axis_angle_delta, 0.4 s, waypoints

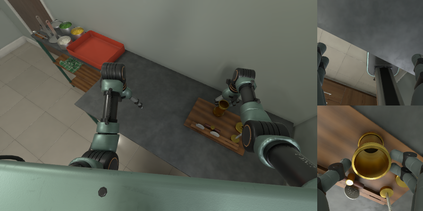R 591 -326 117, -1 0 -100, 17 -99 0, 59, tips 0 -38 145, 12 38 146, -12 38 146. L 479 195 218, 0 0 -100, 0 -100 0, 126, tips 0 75 145, 12 -74 147, -12 -74 147. Base. Camera 121 5 862, 50 4 -87, 8 -100 0

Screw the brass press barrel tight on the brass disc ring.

right position: 0.0 0.0 -0.2; rotation: 0.02 -0.06 -1.00 2.3; gripper: 3.9; thumb: 0.0 1.4 -0.2; index: 0.0 -1.0 -0.1; middle: 0.0 -1.0 -0.1
left position: 0.1 0.0 0.0; rotation: -0.38 -0.92 -0.05 0.1
base: 0.0 0.0 0.0
